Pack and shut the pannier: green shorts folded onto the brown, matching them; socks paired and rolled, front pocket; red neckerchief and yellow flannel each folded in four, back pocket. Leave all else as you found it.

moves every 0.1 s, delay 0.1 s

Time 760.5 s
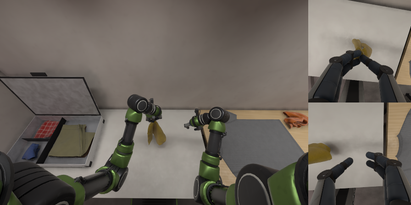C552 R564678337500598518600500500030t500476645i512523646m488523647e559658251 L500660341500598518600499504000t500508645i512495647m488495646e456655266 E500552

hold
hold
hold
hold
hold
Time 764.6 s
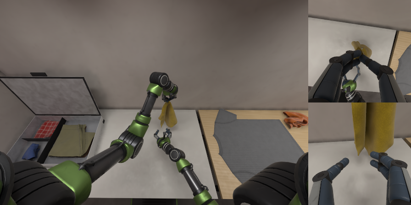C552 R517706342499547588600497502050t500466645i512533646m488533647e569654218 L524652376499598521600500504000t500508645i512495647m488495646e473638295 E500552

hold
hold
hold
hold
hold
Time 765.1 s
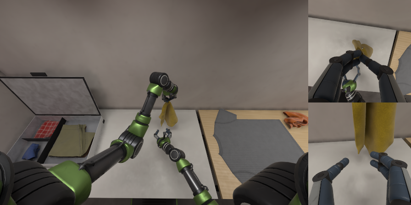C552 R517706342499547588600497502050t500466645i512533646m488533647e569654218 L524652376499598521600500504000t500508645i512496647m488495646e473638295 E500552

hold
hold
hold
hold
hold
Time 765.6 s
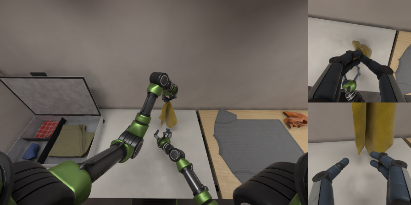C552 R517706342499547588600497502050t500466645i512533646m488533647e569654218 L524652376499598521600500504000t500508645i512496647m488495646e473638295 E500552

hold
hold
hold
hold
hold
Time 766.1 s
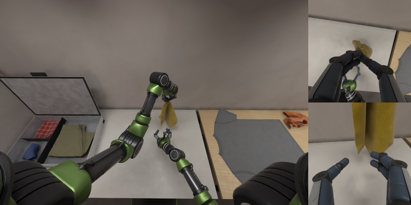C552 R517706342499547588600497502050t500466645i512533646m488533647e569654218 L524652376499598521600500504000t500508645i512495647m488495646e473638295 E500552

hold
hold
hold
hold
hold
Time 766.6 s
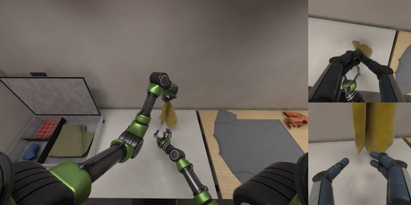C552 R517706342499547588600497502050t500466645i512533646m488533647e569654218 L524652376499598521600500504000t500508645i512496647m488495646e473638295 E500552

hold
hold
hold
hold
hold
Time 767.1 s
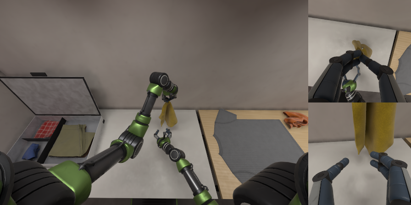C552 R517706342499547588600497502050t500466645i512533646m488533647e569654218 L524652376499598521600500504000t500508645i512496647m488495646e473638295 E500552

hold
hold
hold
hold
hold
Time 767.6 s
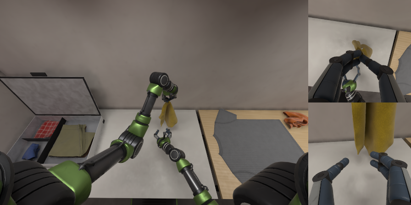C552 R517706342499547588600497502050t500466645i512533646m488533647e569654218 L524652376499598521600500504000t500508645i512496647m488495646e473638295 E500552

hold
hold
hold
hold
R499500502t500502500i500498500m500497500
R499501506t500505500i500495500m500495500
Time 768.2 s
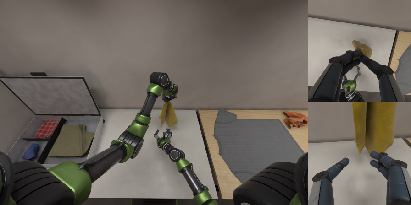C552 R517706342499547588600497502050t500466645i512533646m488533647e569654218 L524652376499598521600500504000t500508645i512496647m488495646e473638295 E500552

R499503510m500495500
R499505514t500505500i500495500m500496500
R498506516t500504499
R498506518t500510497i500493498m500492498
R499506518t500503500i500498500m500498500
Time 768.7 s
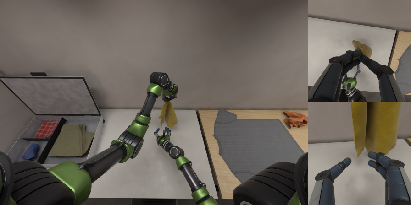C552 R517708347499547588600497502038t500472645i512527646m488527647e566656222 L524652376499598521600500504000t500508645i512496647m488495646e473638295 E500552

R500506519t500498501i500500501m500501500
R500506519i500502501
R500507519
R500506517
R501505515
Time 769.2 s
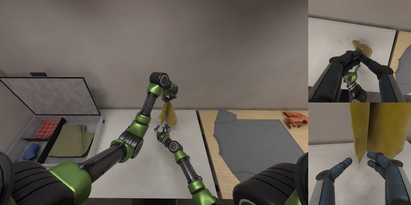C552 R517711356499547588600497502036t500473645i512526647m488526646e562658230 L524652376499598521600500504000t500508645i512496647m488495646e473638295 E500552

R501504512
R501503509
hold
R499500501
hold
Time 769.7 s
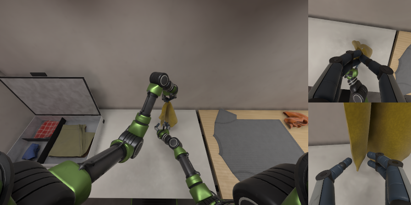C552 R517713360499547588600497502036t500473645i512526647m488526646e560658233 L524652376499598521600500504000t500508645i512496647m488495646e473638295 E500552

R499499499
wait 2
Rt500505500i500495500m500496500
hold
Rt500505500i500495500m500496500
Rt500505500i500495500m500496500
